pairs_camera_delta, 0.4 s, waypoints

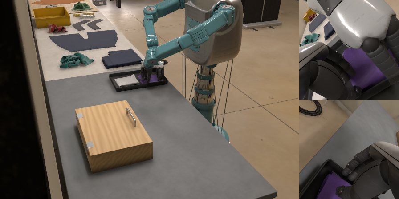R 59 -138 1986, -1 86 52, 29 50 -82, 23, tips 15 28 125, 21 66 125, 4 66 125. L -18 -123 1961, -1 86 52, 42 47 -78, 22, tips 15 -29 125, 21 -66 125, 4 -66 126. Base. Camera 1736, 0 -87 -48

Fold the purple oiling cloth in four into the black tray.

R: position x=+0 y=-29 z=-16 rotation rx=-1.7 ry=+0.2 rz=-0.2 grip=+5 thumb thumb_x=+0 thumb_y=-2 thumb_z=+0 index index_x=+0 index_y=+3 index_z=+0 middle middle_x=+0 middle_y=+2 middle_z=+0 | L: position x=-1 y=-30 z=-15 rotation rx=-1.6 ry=+0.3 rz=-0.4 grip=+6 thumb thumb_x=+0 thumb_y=+4 thumb_z=+0 index index_x=+0 index_y=-2 index_z=+0 middle middle_x=+0 middle_y=-2 middle_z=+0
